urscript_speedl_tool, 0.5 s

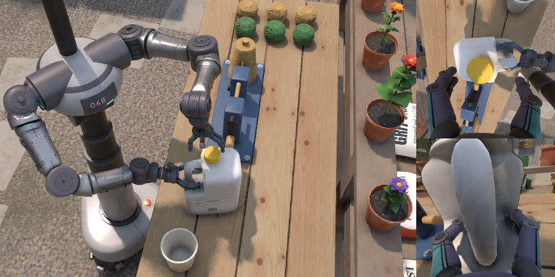R -17 1231 704, 99 11 -4, -4 0 -100, 46, tips 0 -29 96, 8 27 97, -8 30 97. L 9 1087 711, 16 98 -10, -99 16 5, 78, tips 0 46 96, 8 -43 97, -8 -43 97. Camera 1385, 1 83 56, 100 -1 0

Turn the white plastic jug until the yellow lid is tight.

speedl(in_tool([0.001, 0.000, -0.043, 0.00, 0.00, 0.00]), a=5) # right
rq_move(83) # right
set_thumb([0.000, 0.000, 0.000]) # right
set_index([0.000, 0.000, 0.000]) # right
set_middle([0.000, -0.016, 0.003]) # right
speedl(in_tool([-0.007, 0.093, -0.023, 0.71, 0.24, -1.11]), a=5) # left
rq_move(21) # left
set_thumb([0.000, -0.003, 0.000]) # left
set_index([0.000, 0.000, 0.000]) # left
set_middle([0.000, 0.000, 0.000]) # left
